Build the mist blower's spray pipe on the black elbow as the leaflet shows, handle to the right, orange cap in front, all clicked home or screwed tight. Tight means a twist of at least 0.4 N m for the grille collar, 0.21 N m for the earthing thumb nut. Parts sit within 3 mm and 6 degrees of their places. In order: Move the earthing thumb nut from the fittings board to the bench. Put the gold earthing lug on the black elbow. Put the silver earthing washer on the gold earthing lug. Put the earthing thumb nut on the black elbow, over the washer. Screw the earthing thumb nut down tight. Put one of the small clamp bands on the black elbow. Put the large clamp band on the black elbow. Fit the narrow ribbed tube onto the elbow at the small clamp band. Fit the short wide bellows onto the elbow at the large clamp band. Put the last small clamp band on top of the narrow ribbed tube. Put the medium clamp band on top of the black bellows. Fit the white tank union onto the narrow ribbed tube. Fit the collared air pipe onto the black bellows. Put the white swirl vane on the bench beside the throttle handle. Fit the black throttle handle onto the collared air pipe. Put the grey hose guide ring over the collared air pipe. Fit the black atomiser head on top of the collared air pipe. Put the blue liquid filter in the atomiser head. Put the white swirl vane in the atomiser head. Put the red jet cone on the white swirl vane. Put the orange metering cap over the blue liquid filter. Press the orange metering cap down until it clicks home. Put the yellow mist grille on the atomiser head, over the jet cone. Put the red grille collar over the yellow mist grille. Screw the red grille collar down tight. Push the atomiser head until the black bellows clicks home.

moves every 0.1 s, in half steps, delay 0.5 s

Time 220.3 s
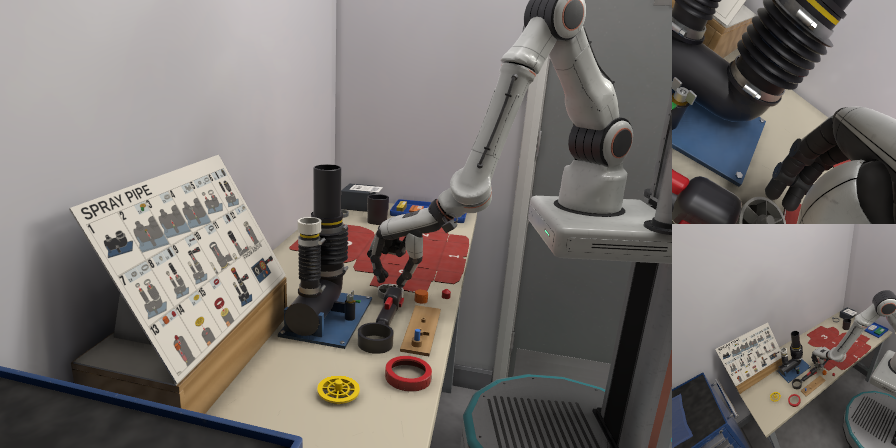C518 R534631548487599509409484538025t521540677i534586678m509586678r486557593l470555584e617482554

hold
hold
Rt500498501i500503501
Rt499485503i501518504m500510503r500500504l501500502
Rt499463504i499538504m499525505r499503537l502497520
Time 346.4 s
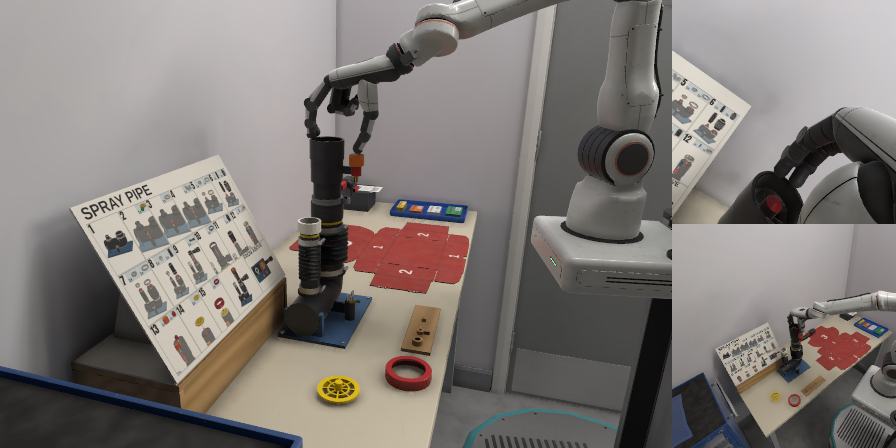C518 R500545534475596510410474534084t522512677i534617678m509617678r486557594l469556584e646464531

R503468501m499507499
R502478499
hold
R503498501
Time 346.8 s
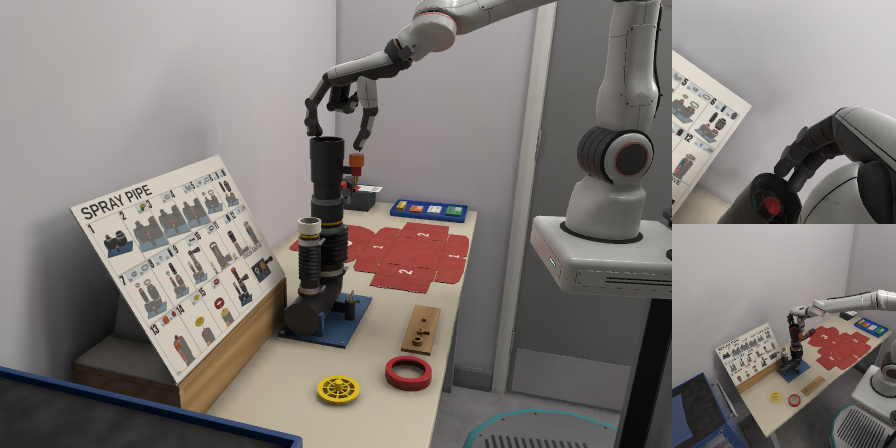C518 R500543534478597509409476534078t522515677i534617678m510610679r486557594l469556584e646464531

hold
hold
hold
hold
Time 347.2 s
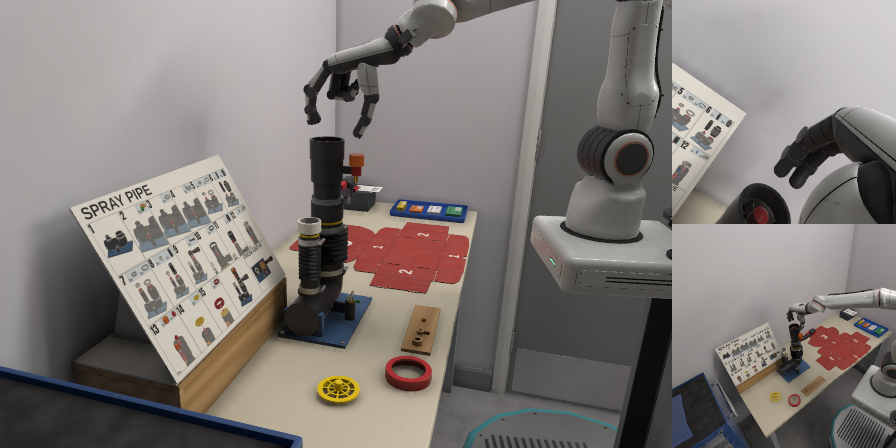C518 R500537534478597508409477534080t522516677i534617678m509617678r486557594l469556584e647464531

R500502500
hold
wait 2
R502484489t499503500i500498500m500497500
R502470471t499509500i500492500m500491500
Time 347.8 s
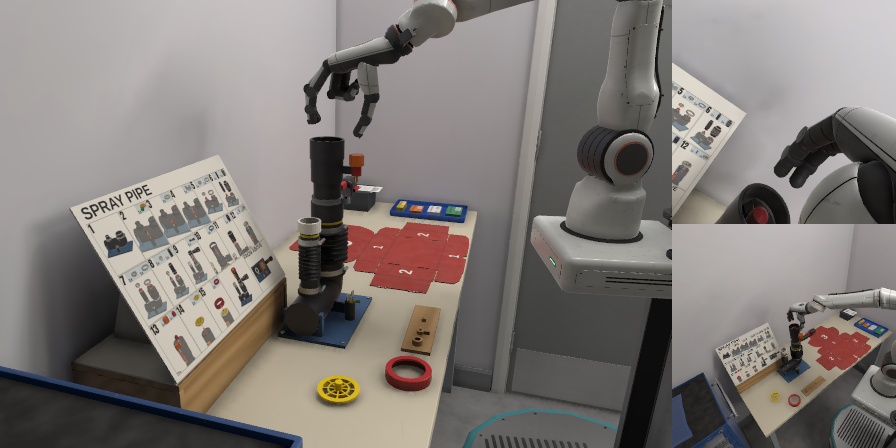C518 R500537534478597508409477534080t522516677i534617678m509617678r486557594l469556584e647464531

R504464441t500512500i500488500m500488500
R503472416499498498500t500511500i500488500m500488500
R504500401499498496500t500510500i500487500m500488500
R503534399498498494500t500509500i500487500m500488500
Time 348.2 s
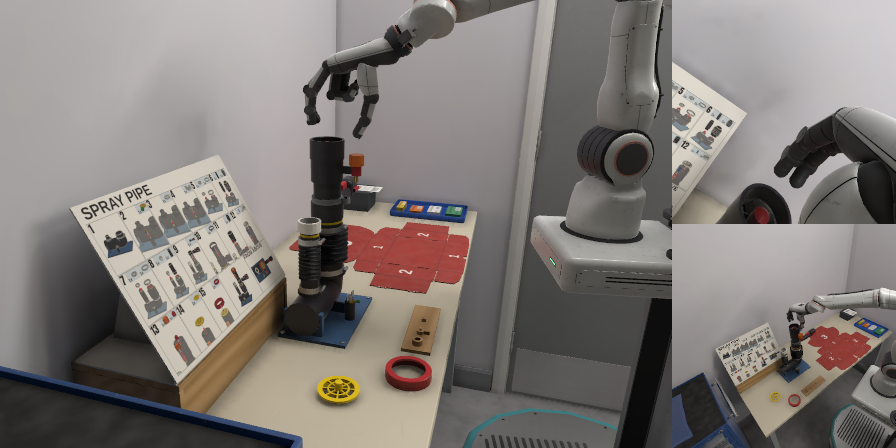C518 R500537533478597508409477534080t522516677i534617678m509617678r486557594l469556584e647464531

R502570412499496496500t500509500i500486500m500487500
R503592427499496496500t500510500i500493500m500494500
R505602437t500510500i500494500m500494500
R503602437497498497500t500504499i500495499m500496499
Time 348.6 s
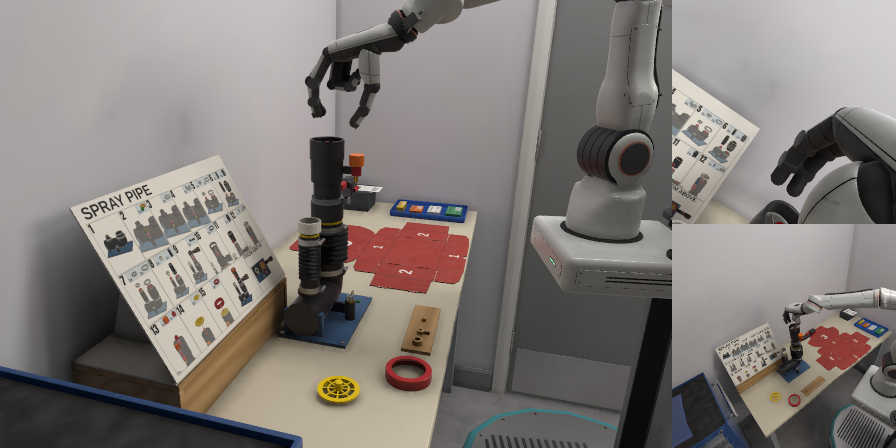C518 R500531519478597508409477534054t521528677i534604678m509603678r486557594l469556584e647464531

R503600437497496497500t501515495i499489497m500489496r500500497l501500497
R505600437497496497500t500502500i500500499m500499500r500499500l501500500
R505600437497498497500t501510498i499496499m500496499r500500499l501500499
R505600437497498497500t499493503i500505502m500505502r500500502l500500502
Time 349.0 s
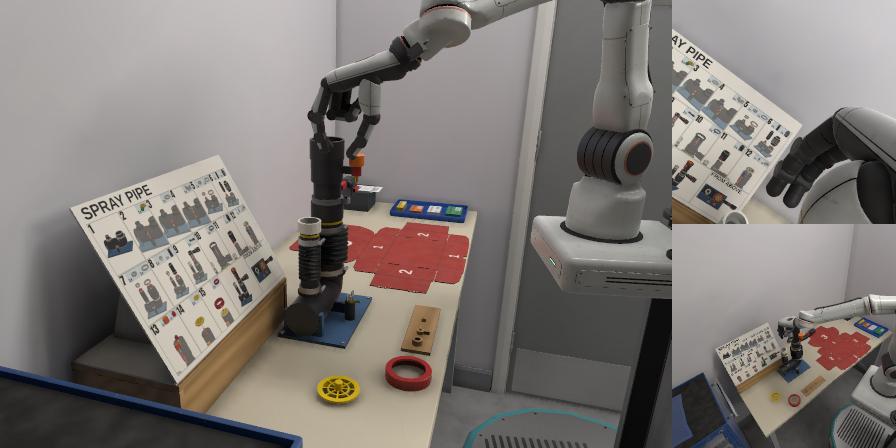C518 R500550499482598507407480532026t521542677i534589679m509590678r486557594l469556584e637465526

R503600437t500500501i500500501m500501500r500500501l500500501
R505600437499498498500t499495502i501504501m500504501
R505598437499498496500
R503596437497498497500
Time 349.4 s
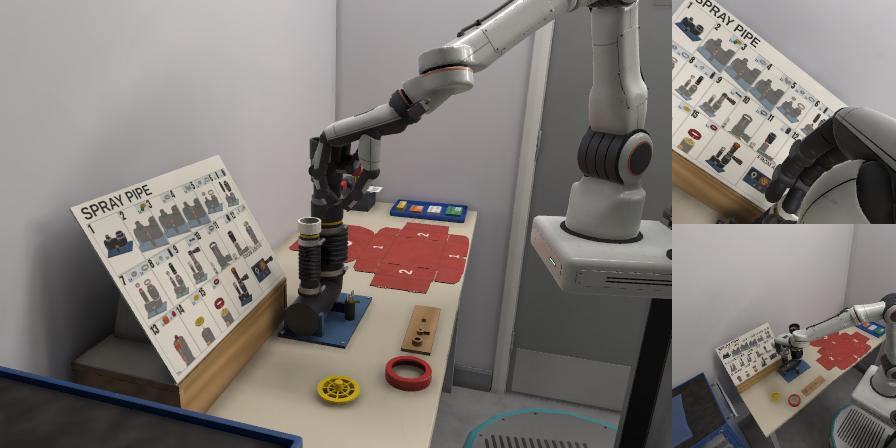C518 R500569486484599506406483531013t522549675i533584677m509584677r486557593l470556583e629467520

R503598439497498499500t500499500
R503596439497496499500
R503586444
R502576452497498499500
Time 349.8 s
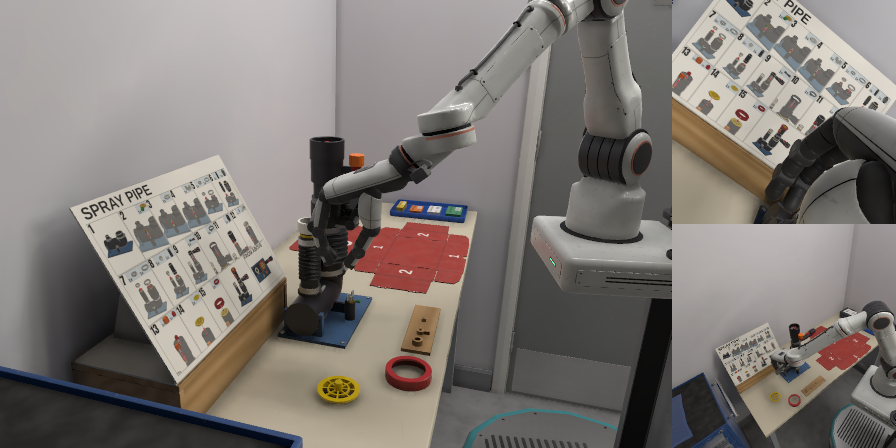C518 R501595469487599505405486530018t521547677i534586678m509587677r486557594l470556584e613476507

R502562470
R502542489
R502518499
hold
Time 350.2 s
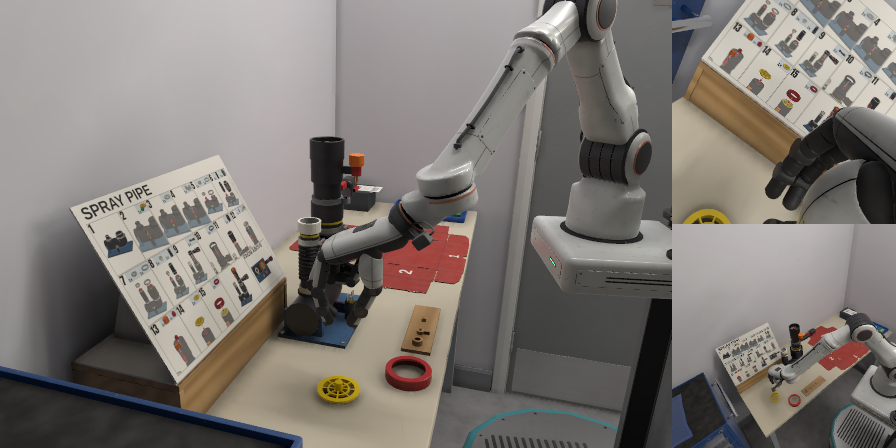C518 R501614457489599504405488528019t521547677i534587678m509587678r486557594l470556584e605484498

hold
hold
R501498502
hold
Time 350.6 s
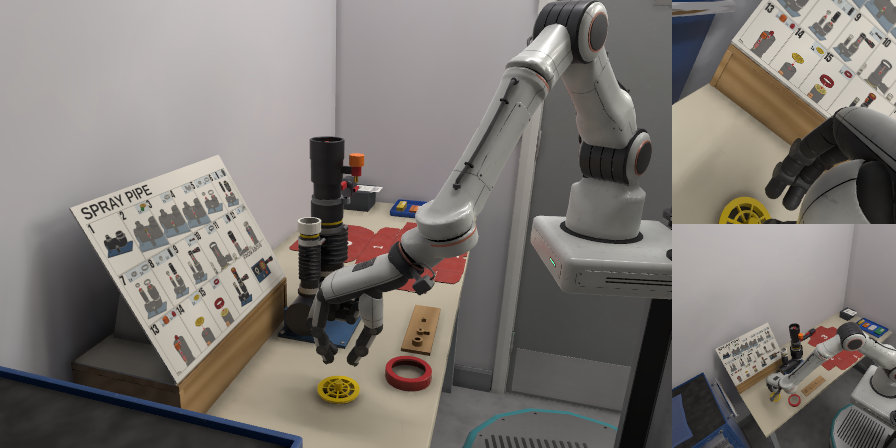C518 R501626451489599504405489528019t521546677i534587678m509587678r486557594l470556584e599493490

R501496502
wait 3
R502514499500496500500
R499530498500490500500
R497542499500490500500
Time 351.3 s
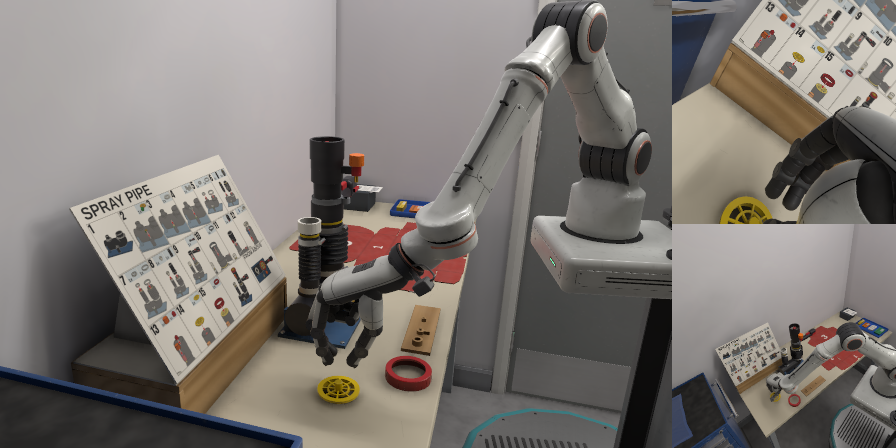C518 R501626451489599503405489528019t521546677i534587678m509587678r486557594l470556584e599493490

R498542501500492500500
R500536500498494501500
R503528501
R503512501
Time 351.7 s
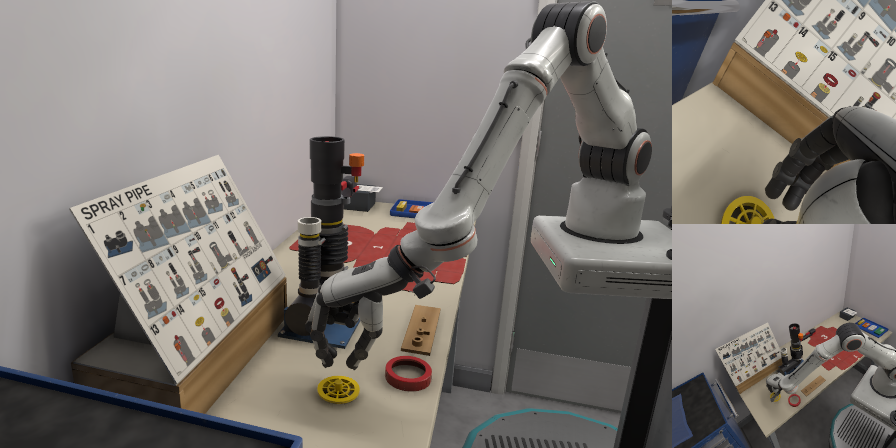C518 R501628451489599503404489525019t521546677i534587678m509587678r486557594l470556584e599494490

hold
hold
Rt500504500i500494500m500496500
hold
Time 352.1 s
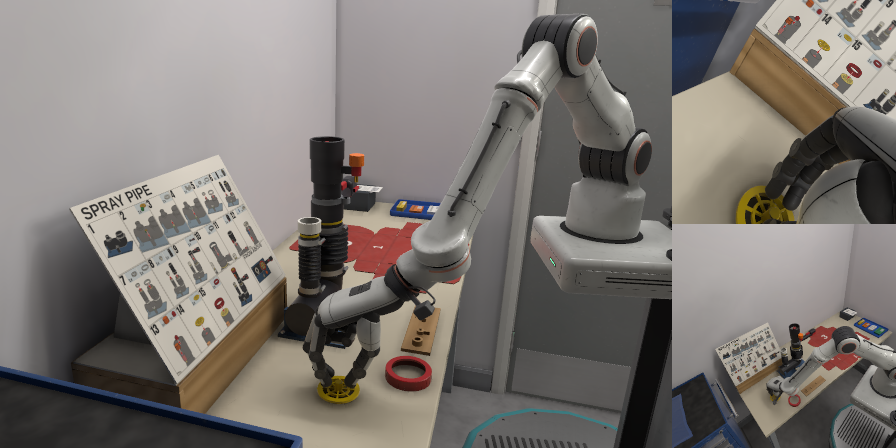C518 R500637451489599502403489520019t521546677i534587678m509587678r486557594l470556584e595498488

Rt500504500i500494500m500495500
Rt501504500i500494500m500496500
Rt500503500i500494500m500495500
Rt500504500m500501500
R503502503t500501500i499500499
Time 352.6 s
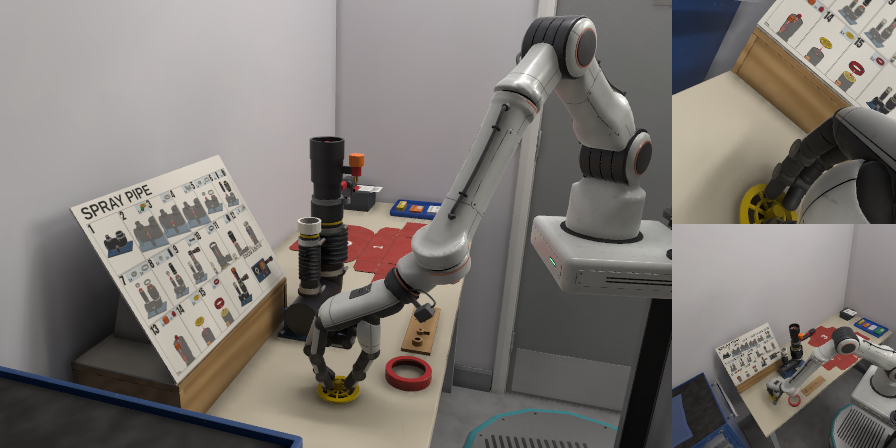C518 R500638451489599502403489520014t521549676i534584678m509585678r486557594l470556584e594499488

Rt501505498i499496498m500497498r500500499l500500499
Rt501505498i499495498m500495499r500501497l500500497
Rr500500496
Rr500500496l501501497
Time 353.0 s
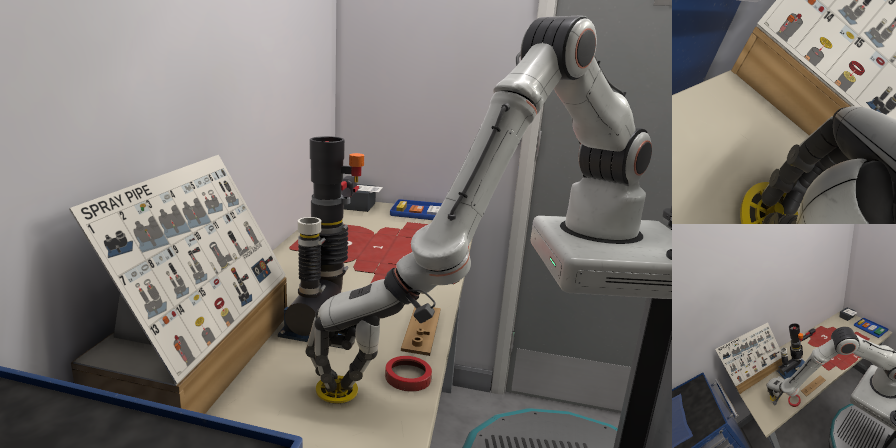C518 R500638451489599502403489520005t521553677i534578679m509581678r486557594l470556584e594499488

Rr499501497l501501497
R503492501r499501497
R503478501
R503464501
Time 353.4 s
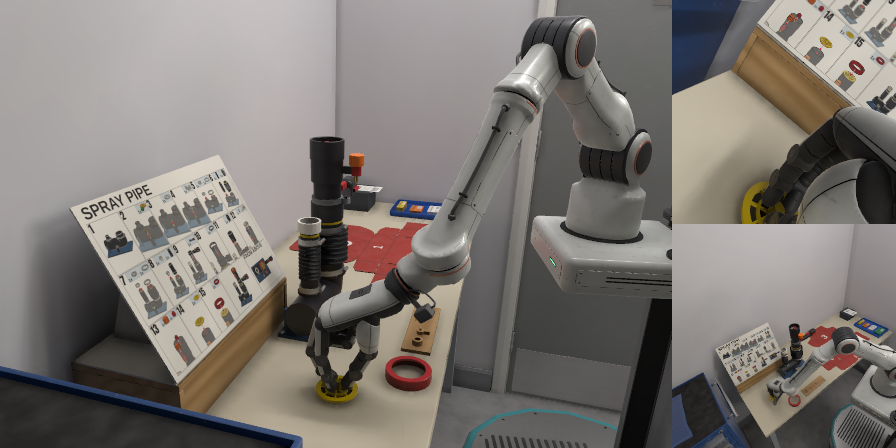C518 R500638451489599502403489520004t521553676i534577678m509581678r486557592l470556582e594499488

R503460501t500507498i499496499m500497498r500501498l500500499
R503468501t501508498r500501497l500501497
Rt501509497i498495498m500496498r500501496
R501494502r500501496l501501497
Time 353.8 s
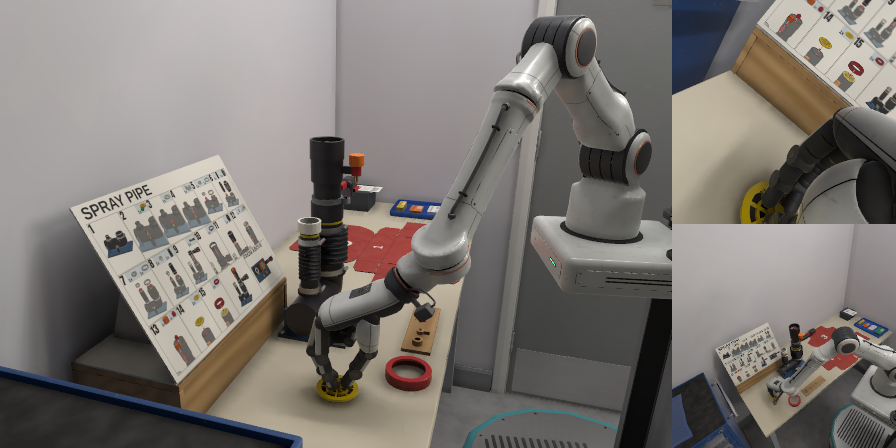C518 R500637451489599502403489520003t521554676i534576678m509580678r486558587l470557579e595498489

Rr500501496l500501497
hold
R502488506r500502498l500501498
R502468510500498500500
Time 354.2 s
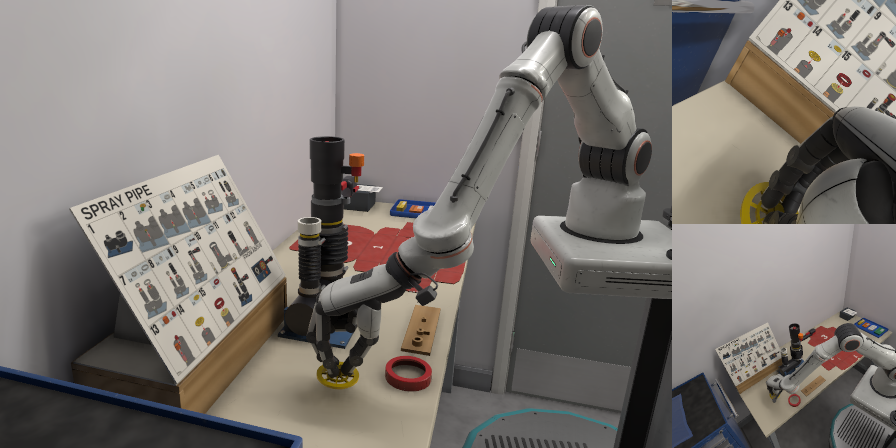C518 R500631451489599502403489520002t521554676i534575678m509580677r486559585l469557577e597495490

R500444523500494500500
R500424540500490500500
R499408556500488500500t501510497r499501499
R497400563499488498500t501511497i499494498m499495498
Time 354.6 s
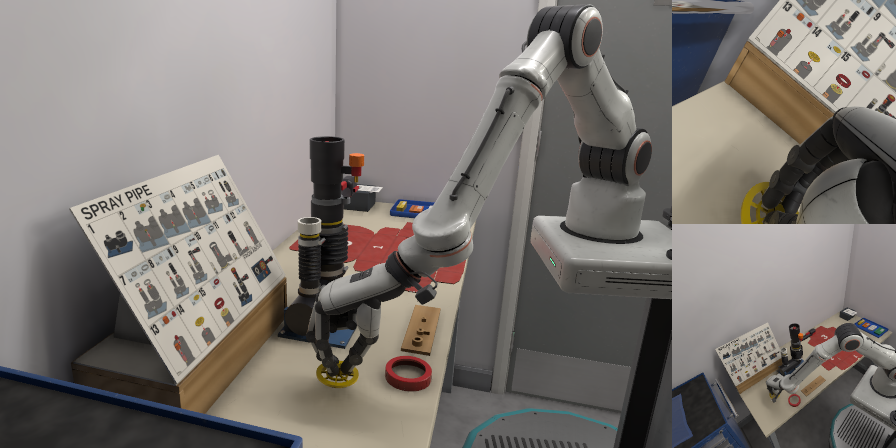C518 R500630451489599502403489520002t521554676i534575678m509580677r486559581l469559573e597495490

R495396563499488498500t501513496m499494498
R496394565499488498500i498493498
R500398564499486498500i498494498m500493497
R497400563499486498500
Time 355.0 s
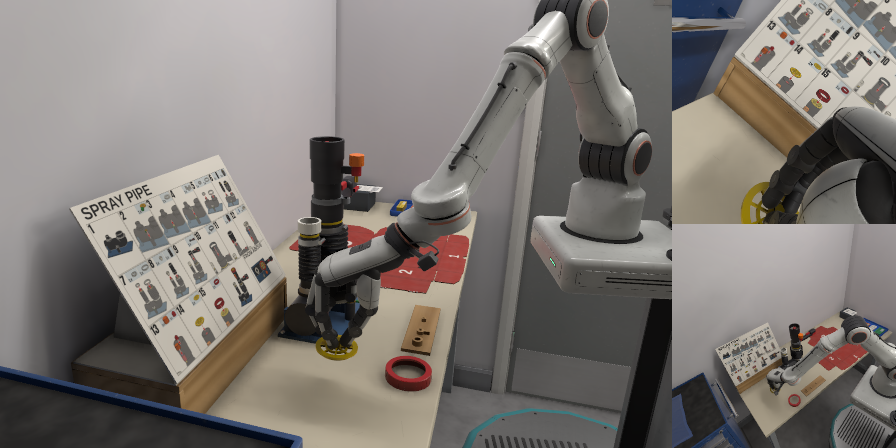C518 R500617457489599502402488515002t521554676i534575678m509580677r486561580l469559573e602487497

R497400561502488499500
R497404556502488499500
R497406556499488498500
R498408558499490498500
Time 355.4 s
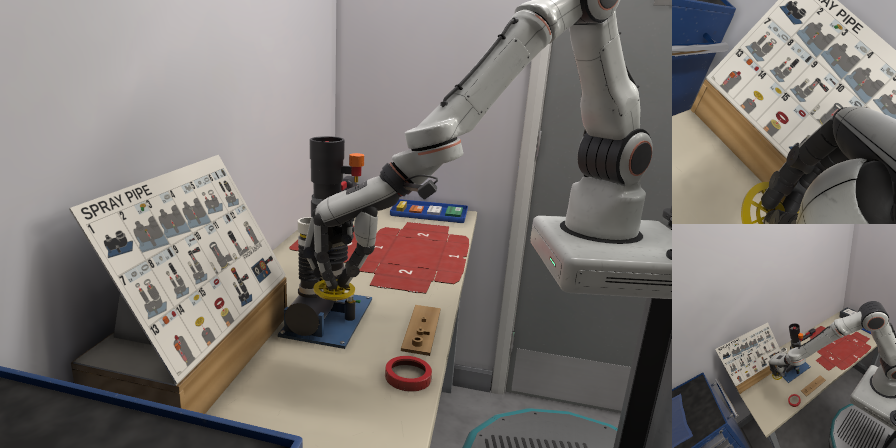C518 R499595471489599500401489505001t521555676i534574678m508580678r485561580l469559572e612475511

R496404559499488498500
R497400561499486498500
R497398563501486497500
R498394565502486499500
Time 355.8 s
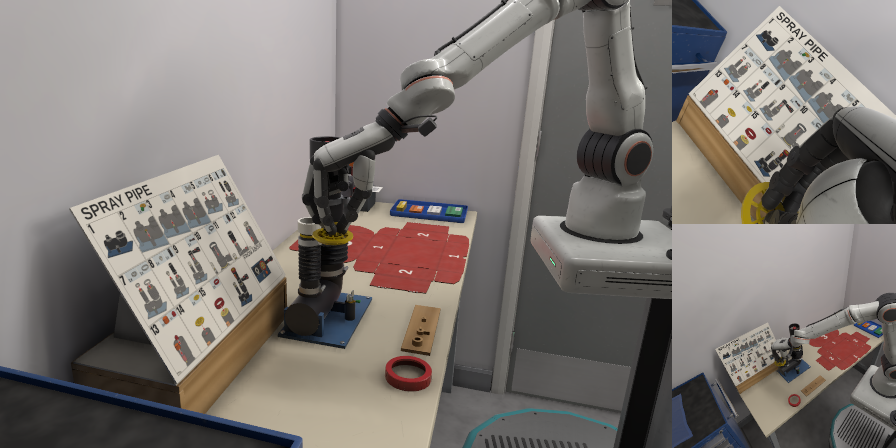C518 R499574483489599499401489495001t521555676i533574678m508580678r485561580l469559572e624469521

R498396565500486500500
R496398570499486498500
R496408576501486497500
R496444593501486497500
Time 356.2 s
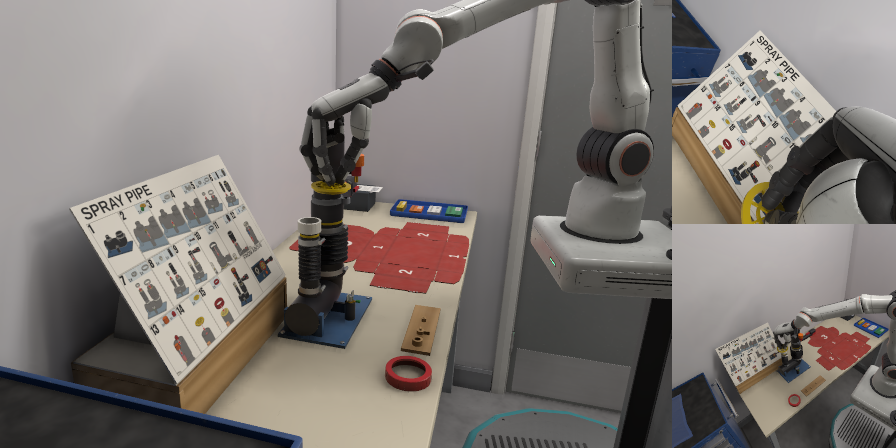C518 R498554496491600498401490486001t521555676i533574678m508580678r485561580l469559572e633466527

R496482610501486497500
R493518605499486498500
R496536589500490500500
R498544554502494499500
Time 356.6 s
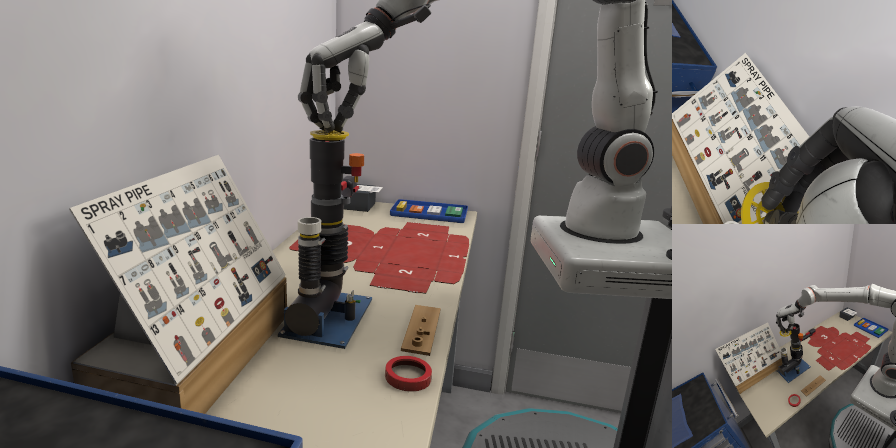C518 R497531510491600497403491476001t521555676i533574678m509580678r485561580l469559572e637465530

R502542523
R501526504t500513496
Rt500510497i499496499m500494498
R504498499t500511496i499495498
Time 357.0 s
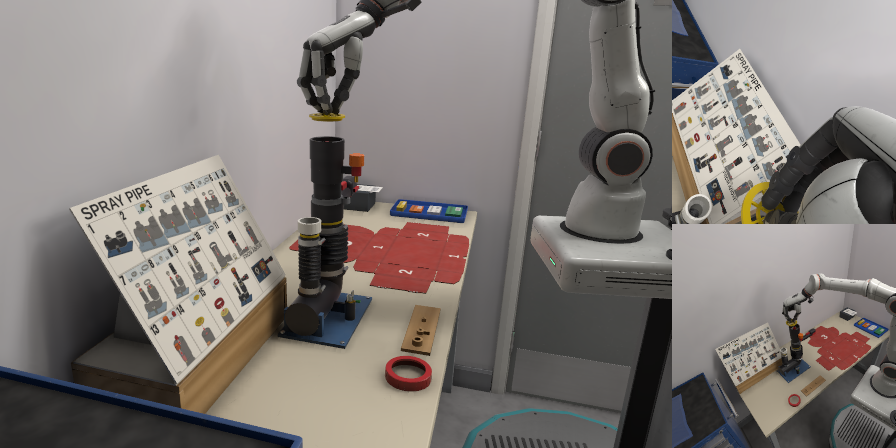C518 R496529531492600495406491466001t521555676i533574678m509580678r485561580l469559572e633466534

hold
Rt500512496m500493497
R504504501503500501500
R508510497
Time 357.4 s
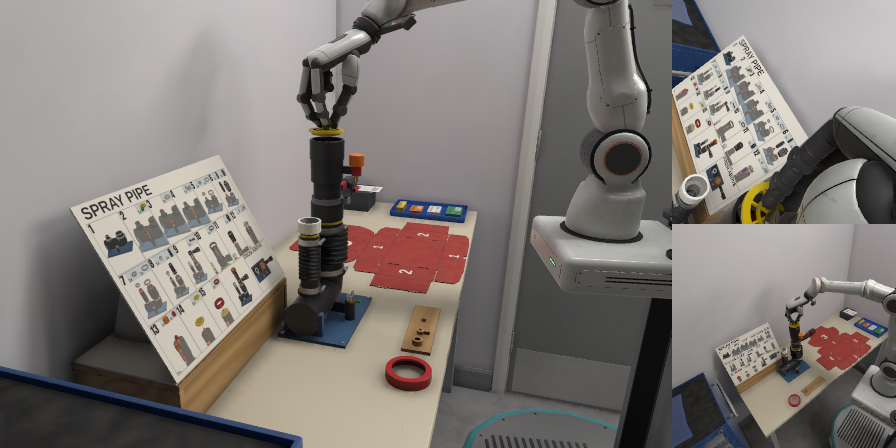C518 R496536536493600496407492464001t521555676i533574678m509580678r485561580l469559572e630467535

R508514497503500501500
R506514498t500513496
R502508499m499492497
R503502501
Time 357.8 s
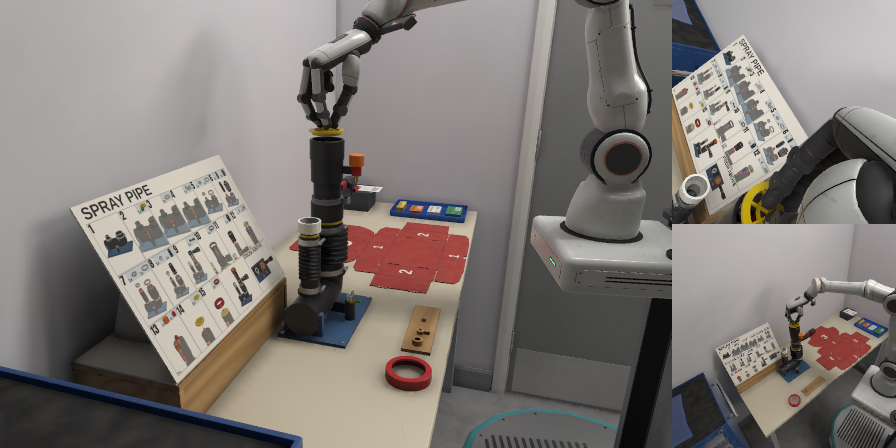C518 R496537536493600497407492464001t521555676i534574678m509580678r485561580l469559572e630466535

R503500501
hold
hold
hold
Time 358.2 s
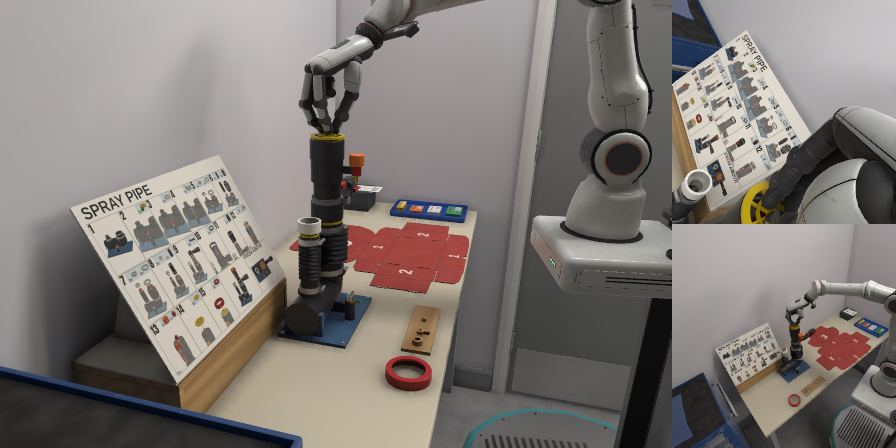C518 R496540535492600498407492464000t521555676i534574678m509580678r485561580l469559572e631466535

hold
R504498501
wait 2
Rt500510497i499496499m500494497
Rt500504499i500498500m500498499
Rt500499500i500501500m500501500
